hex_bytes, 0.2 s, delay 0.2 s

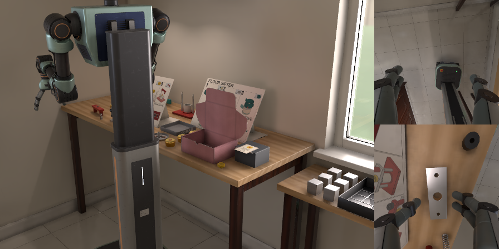R -416 751 2378, 0 100 0, -55 0 -83, 60, tips 0 -40 145, 12 38 146, -12 38 146. L -741 607 2121, 0 100 0, 84 0 55, 126, tips 0 75 145, 12 -74 147, -12 -74 147. Base. Camera 796, 0 32 95, 100 1 0

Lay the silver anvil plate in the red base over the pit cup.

7FB80487980080080085E800800800800800800800800800800800800800800800000800800800800800800800800800800800800
